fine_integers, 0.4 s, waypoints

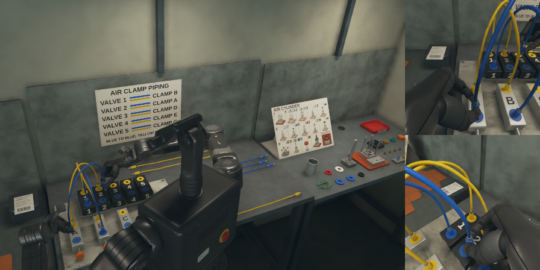R 513 -57 152, -7 59 -80, 100 9 -1, 1, tips 14 36 124, 16 60 126, 7 45 62, -10 43 56, -22 42 50. L 418 174 131, -11 -62 -78, -99 17 0, 1, tips 14 -37 123, 15 -61 125, 7 -46 62, -10 -44 56, -22 -42 51. Base. Camera -501 601 1110, 53 -68 -52, -77 -64 5
51270,-5666,15201,-17561,-19198,-5690,121,1402,3597,12414,1555,5957,12581,697,4480,6206,-1001,4262,5552,-2196,4201,5028,41839,17382,13128,16515,-19624,5808,121,1407,-3697,12298,1543,-6081,12545,690,-4555,6244,-1024,-4357,5564,-2218,-4201,5064,0,0,0

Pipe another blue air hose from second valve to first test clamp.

51721,-4131,11288,-17591,-19266,-5587,0,1502,5297,11814,1855,4357,12081,694,4486,6204,-1033,4249,5559,-2124,4122,5080,42112,15876,9300,16519,-19597,5854,0,1507,-4997,11798,1743,-4781,12045,687,-4560,6265,-1036,-4383,5551,-2178,-4196,5069,-20,-16,-2
